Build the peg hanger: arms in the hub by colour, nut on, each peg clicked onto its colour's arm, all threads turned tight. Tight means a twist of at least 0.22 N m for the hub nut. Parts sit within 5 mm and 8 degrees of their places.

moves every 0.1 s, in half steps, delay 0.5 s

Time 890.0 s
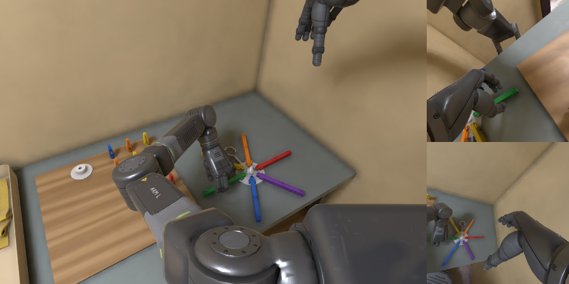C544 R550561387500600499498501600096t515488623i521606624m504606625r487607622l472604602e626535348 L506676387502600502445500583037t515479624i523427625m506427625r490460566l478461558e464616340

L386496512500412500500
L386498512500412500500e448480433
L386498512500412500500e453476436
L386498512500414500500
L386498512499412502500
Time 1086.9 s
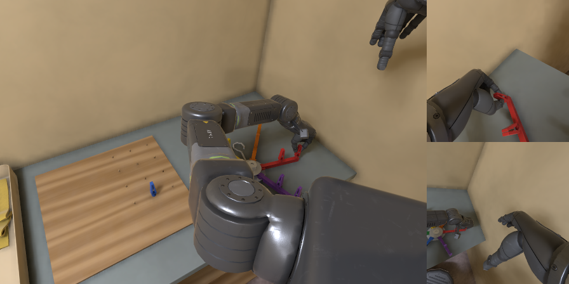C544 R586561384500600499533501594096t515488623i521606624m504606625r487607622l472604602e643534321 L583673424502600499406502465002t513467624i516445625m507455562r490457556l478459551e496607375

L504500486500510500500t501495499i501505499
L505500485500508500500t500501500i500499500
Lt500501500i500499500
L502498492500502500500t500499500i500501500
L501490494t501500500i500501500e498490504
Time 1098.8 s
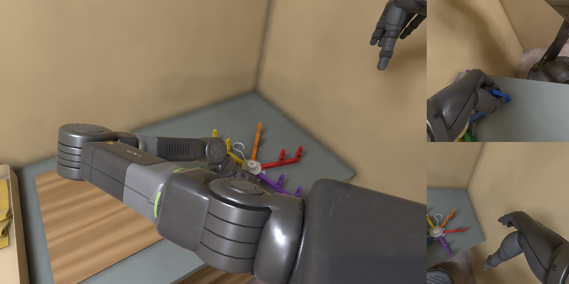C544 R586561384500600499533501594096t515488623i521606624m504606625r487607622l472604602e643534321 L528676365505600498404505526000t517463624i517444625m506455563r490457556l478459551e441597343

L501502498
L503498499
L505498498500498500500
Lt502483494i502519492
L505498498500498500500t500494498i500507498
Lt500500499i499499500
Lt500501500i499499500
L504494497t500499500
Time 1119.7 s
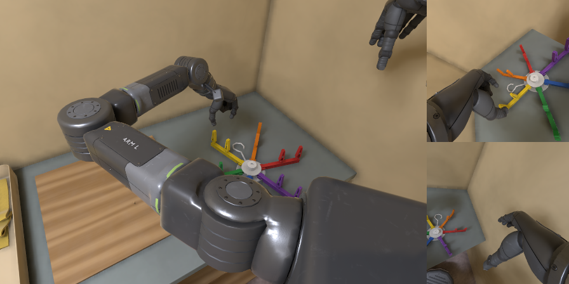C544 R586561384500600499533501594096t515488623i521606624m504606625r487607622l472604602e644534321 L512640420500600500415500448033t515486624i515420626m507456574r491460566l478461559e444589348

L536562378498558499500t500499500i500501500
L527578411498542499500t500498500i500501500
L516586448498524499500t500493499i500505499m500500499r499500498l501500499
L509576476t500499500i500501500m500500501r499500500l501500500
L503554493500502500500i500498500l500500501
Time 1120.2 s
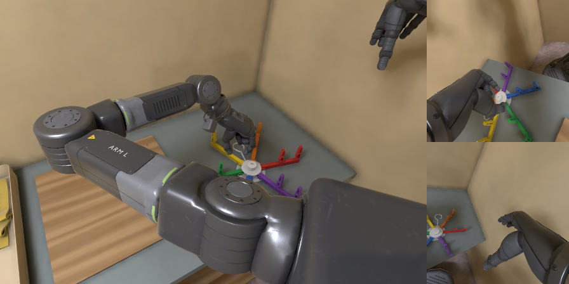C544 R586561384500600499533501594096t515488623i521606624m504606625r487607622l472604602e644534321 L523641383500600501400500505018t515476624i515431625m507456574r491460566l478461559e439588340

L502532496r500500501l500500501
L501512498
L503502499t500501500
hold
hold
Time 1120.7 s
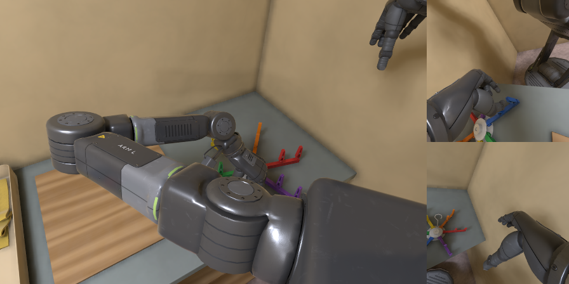C544 R586561384500600499533501594096t515488623i521606624m504606625r487607622l472604602e644535321 L528658364500600500407500536010t515471624i515436625m507457573r490460565l479461559e440591343

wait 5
L500502500500504500500
L500508500
L502522501500504500500
L502536501500502500500
L501544498
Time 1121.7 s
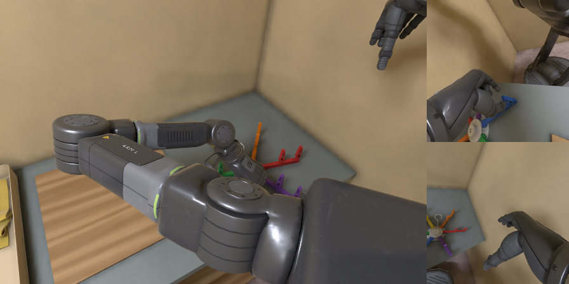C544 R586561384500600499533501594096t515488623i521606624m504606625r487607622l472604602e644535321 L528663364500600500407500536015t515474624i515432625m507456575r490460566l479461559e441593343

L501542498t500498500i500501500
L501528498t500496500i500503500
L501514498t500496500
Lt500496500i500503500
Lt500497500i500503500
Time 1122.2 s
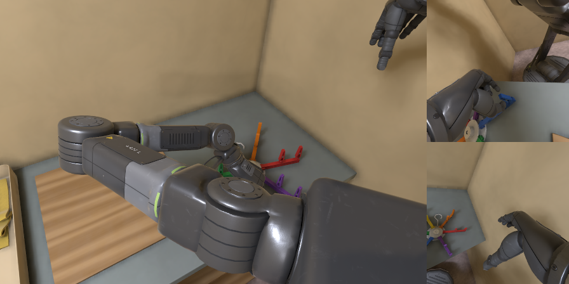C544 R586561384500600499533501594096t515488623i521606624m504606625r487607622l472604602e644535321 L528668365500600500408500538015t515474624i515432625m507456575r490460566l479461559e442594345

Lt500497500i500503500
Lt500497500i500503500
Lt500497500i500503500
Lt500497500i500503500
Lt500497500i500503500
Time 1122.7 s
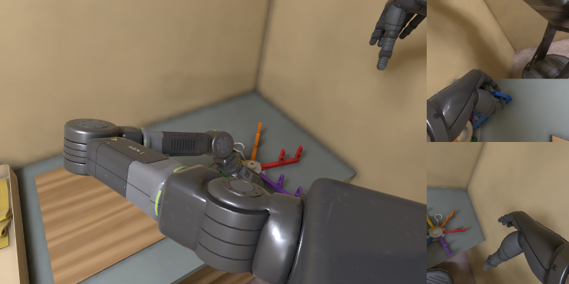C544 R586561384500600499533501594096t515488623i521606624m504606625r487607622l472604602e644535321 L528674364500600500408500539009t515470624i516435625m507456575r490460566l479461559e443597345

Lt500496500i500504500
Lt500501500
Lt500497499m499500499
Lt500493498i501506498m500500497r500500498l500500498
L501498498500498500500t501488496i502509496r500500497l501500497
L501498498500492500500m500500497
L504498497500470500500t501488497i502510497m500500497r500500497l501499497
L504498497502448501500t501489497m500500497r500500497
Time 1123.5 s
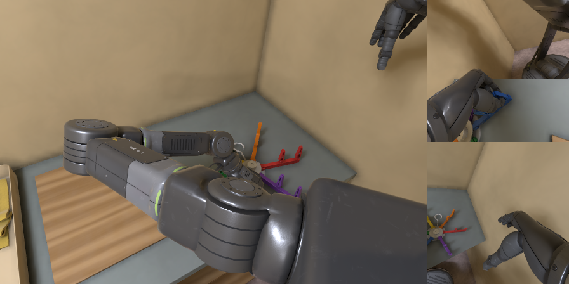C544 R586561384500600499533501594096t515488623i521606624m504606625r487607622l472604602e644535321 L528673364500600500408500538002t515466625i516441626m507456575r490460566l479461559e443597345

L502498496502432501500m500500497l500500498
L502498496500432500500m500500497r500500497l500500498
L504498497500448500500
L504498497500472500500t504492497i501508497m500500498l500500498
L503498499500488500500t502497499i500503499m500500501r500500501l501500500
Lt501500500i500499500l500500501
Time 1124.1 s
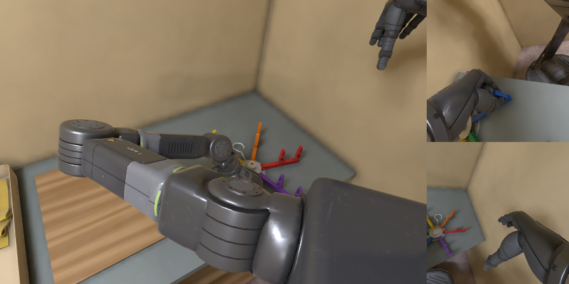C544 R586561384500600499533501594096t515488623i521606624m504606625r487607622l472604602e644535321 L529674365500600500402500521000t515463624i517441625m506456570r490460562l479460555e441596343

Lt501501500i500498500
Lt501501500i500498500l500500501
Lt501502500i500498500
Lt501506500i499495500m500500501r500500501l500500501
Lt501507500i498494500m500500502r500500502l500500502
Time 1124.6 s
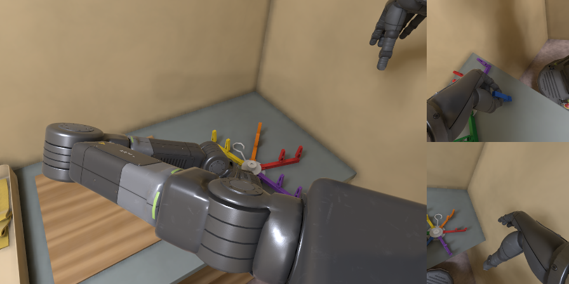C544 R586561384500600499533501594096t515488623i521606624m504606625r487607622l472604602e644535321 L529674364500600500401500486000t512464624i517442625m507456567r490460559l479460553e438594339

Lt501506500i498496500m500500502r500499503
Lt501503500m500500502r500499503
Lt501501500m500500502r500500503l500500502
Lm500500502
L501494498m500500502r500500502
L501478498m500500502l501500501
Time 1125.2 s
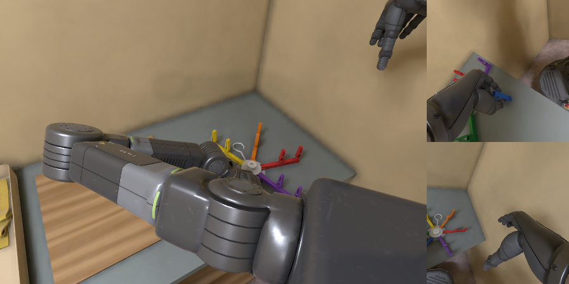C544 R586561384500600499533501594096t515488623i521606624m504606625r487607622l472604602e644535321 L529674364500600500401500485009t513470624i516435625m507456569r490460561l478460555e438594339

L501456498t501503500i500498500m500500502l501500501
L503424499t501508500i500492500
L501400498t500513500i500487500l500501501
L501394498t500517500i500483500
L502406496t500517500i500484500
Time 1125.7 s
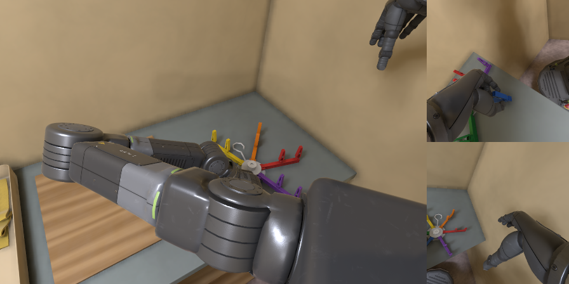C544 R586561384500600499533501594096t515488623i521606624m504606625r487607622l472604602e644535321 L529673364500600500401500485013t514473624i515434625m507456572r490460565l478460558e438594339

L504436497
L503464499
L501486498
hold
hold
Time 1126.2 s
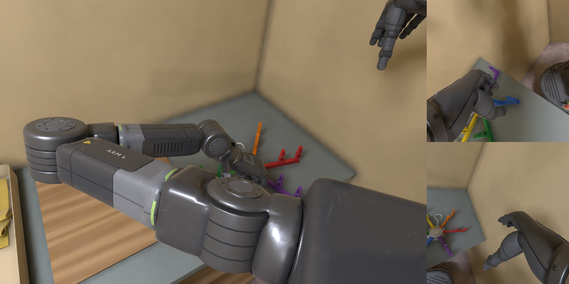C544 R586561384500600499533501594096t515488623i521606624m504606625r487607622l472604602e644535321 L528654364500600500401500485036t515488624i515418626m507456574r490460566l479461559e435588334

L503498499
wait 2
L499498506t500496500i500502500
L497498516500498500500t500491500i500507500
L487498545500492500500t500487500i500511500
L480498575500484500500t500488500i500511500
L468498613500476500500t500490500i500512500
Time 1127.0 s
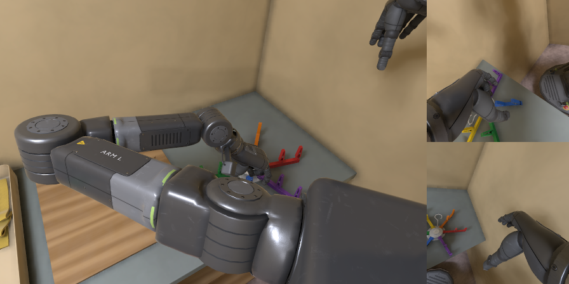C544 R586561384500600499533501594096t515488623i521606624m504606625r487607622l472604602e644535321 L529647364500600500401500485048t515497624i515411626m507456574r490460566l478461559e435586333

L461498639500472500500t500491500i500511500
L455498656500468500500t500492500i500506500e522508542
L452498661502466501500t500501500
L451496663502466501500t500497499i500507498m500500499r500500499l500500499
L452500661502468501500t500498500i500502500m499500501r499500500l501500500
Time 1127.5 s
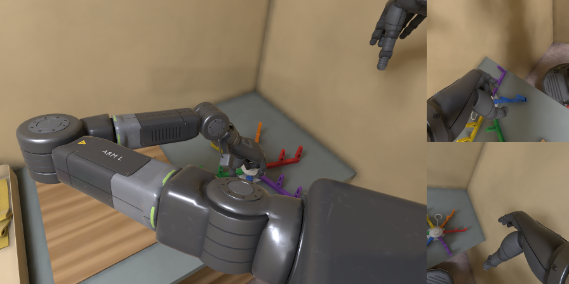C544 R586561384500600499533501594096t515488623i521606624m504606625r487607622l472604602e644535321 L526647372500600500402500481031t515485624i515421626m507456574r490460566l478461559e435586334

L456508652502468501500t500496500i500504500m499500500
L461522632502472501500t501493499i501506499m500500498r500500498l500499498
L471542599502478501500t500501500i500501500m500500501r501500500l500500501
L481560564502486501500t500501500i500497500m500500501r500500501l500500501
L490564531t499503501i499495501
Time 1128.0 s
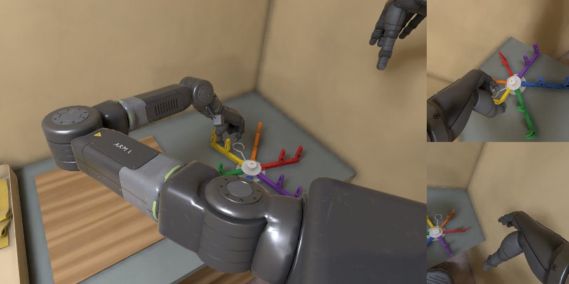C544 R586561384500600499533501594096t515488623i521606624m504606625r487607622l472604602e644534321 L515647409500600499410500456019t515478624i515431625m507456574r490460566l478461559e441589344

L497554512
L500532500e508508506
L502516496
L504500497502498501500
hold
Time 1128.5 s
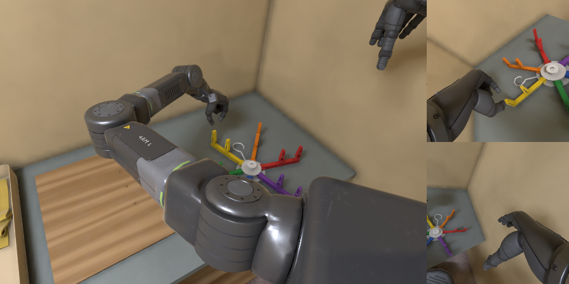C544 R586561384500600499533501594096t515488623i521606624m504606625r487607622l472604602e644534321 L507655438501600499421500439013t515474624i516435625m506457574r490460566l479461559e453596357

hold
hold
L499502497500502500500
L499508497
L499522497
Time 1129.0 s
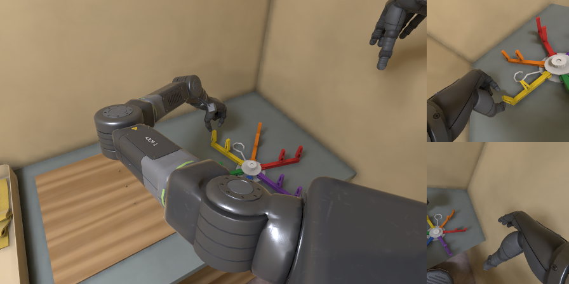C544 R586561384500600499533501594096t515488623i521606624m504606625r487607622l472604602e644534321 L506663440500600500422500438015t515475624i515432625m506456574r490460566l479461560e455598358

L500534496
L500542496
L501544498t500496500i500503500
L503532499t500494500i500505500
L501518498t500494500i500505500
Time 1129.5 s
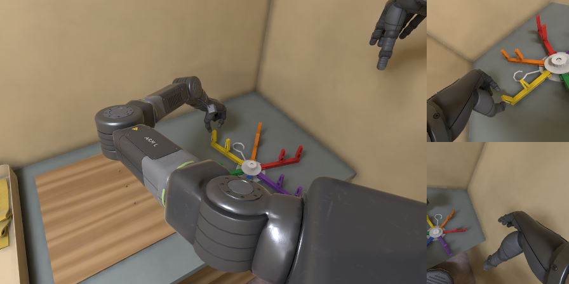C544 R586561384500600499533501594096t515488623i521606624m504606625r487607622l472604602e644534321 L506664440500600500421500438015t515475624i515432625m506456574r490460566l479461560e455598358

Lt500495500i500506500
Lt500495500i500506500
Lt500495500i501506500
Lt500495500i501506500
Lt500499499i500502499
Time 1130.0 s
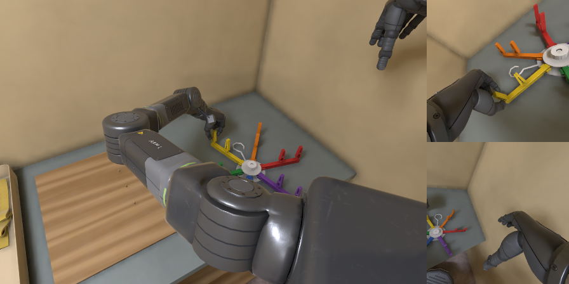C544 R586561384500600499533501594096t515488623i521606624m504606625r487607622l472604602e644534321 L506674440500600500421500438010t515471625i515435626m506457574r490460566l479461560e457603359

Lt501495498i501506498m500500499r500500499l500500499
L502498496t501490496i502510496m500500497r500500497l501500497
Lt501494498i501505498
Lt500495499m500500497r500500497
Lm500500497r500500497l500500498
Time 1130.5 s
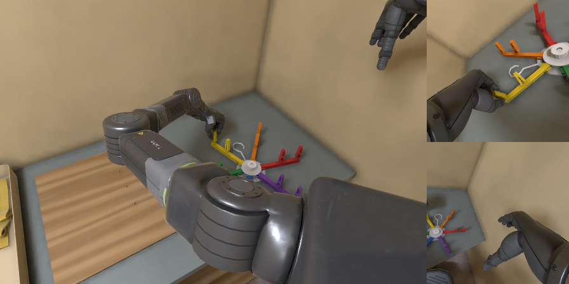C544 R586561384500600499533501594096t515488623i521606624m504606625r487607622l472604602e644534321 L506674440500600500421500438002t515466625i516442626m506457574r490460566l479461560e457603359

L502496496500496500500m500500497
L502496496500484500500
L501496498502466501500m500500498r500499498l500499499
L501496498502454501500
L502496496500448500500
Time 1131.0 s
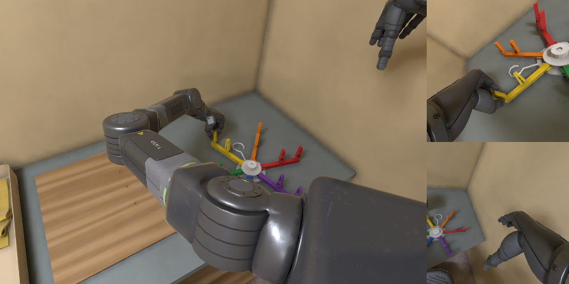C544 R586561384500600499533501594096t515488623i521606624m504606625r487607622l472604602e644534321 L506674440500600500421500438001t515466624i516442625m506456571r490460563l479461557e457603359

L502496496500456500500
L504496497501472498500t503494499l501500499e498488504
L503496499501486498500t502497499i500502499
Lt501500500i500499500l500500501
Lt501501500l500500501
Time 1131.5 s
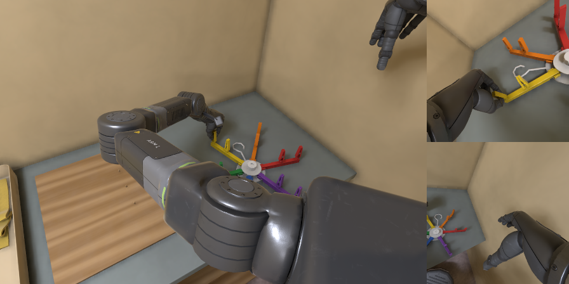C544 R586561384500600499533501594096t515488623i521606624m504606625r487607622l472604602e644534321 L506674440500600500437500422001t514466624i516443625m506456568r490459560l478460555e455601357

Lt501502500i500498500
Lt501502500i500498500
Lt501503500i500497500
Lt501505500i499494500m500500502r500500502l500500502
Li499494500m500501504r500501504
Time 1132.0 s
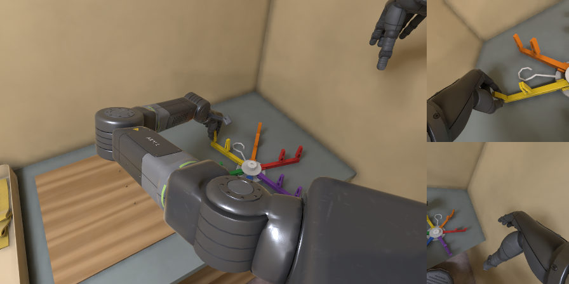C544 R586561384500600499533501594096t515488623i521606624m504606625r487607622l472604602e644534321 L506674440501600500452500412003t512467624i516441625m506456567r490459560l478460555e454599357

Lt501503500r500501505
Lm500501503r500501503l500500502
Lm500500502r500500502
L502496496m500500502
L502486496m500499502l501500501
L502468496r500500501
L505440489
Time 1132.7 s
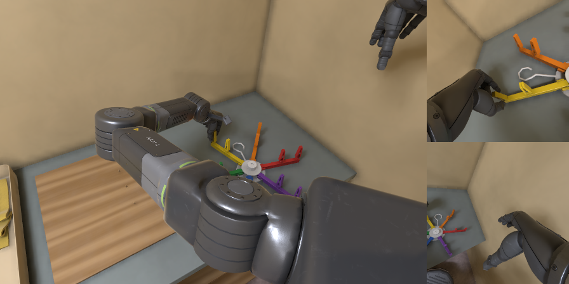C544 R586561384500600499533501594096t515488623i521606624m504606625r487607622l472604602e644534321 L506674440501600500452500412012t514473624i516434625m506457571r490460563l478460557e454599357

L511408472l500501501
L516384452t501506500i500494500
L521374437t501511500i500489500
L519384441t500516500i499484500
L513410464t500518500i499483500
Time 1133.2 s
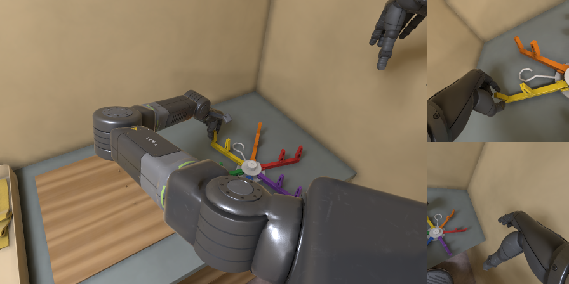C544 R586561384500600499533501594096t515488623i521606624m504606625r487607622l472604602e644534321 L506671440501600500452500412013t514473624i516434625m506457574r490460566l479460559e453598357

L507442486i500487500
L504472497t500508500
L504488497
Li500499500
hold
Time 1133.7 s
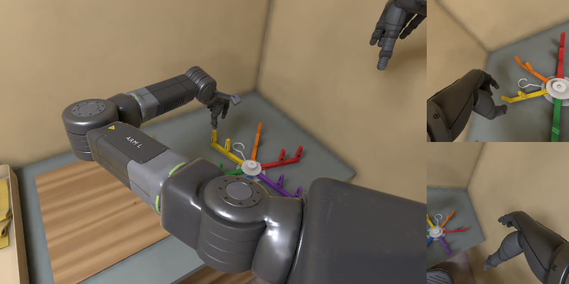C544 R586561384500600499533501594096t515488623i521606624m504606625r487607622l472604602e644534321 L509645428500600501452501412032t515486625i515420625m506456574r490460566l478461560e445590350

hold
hold
L501498498
hold
hold
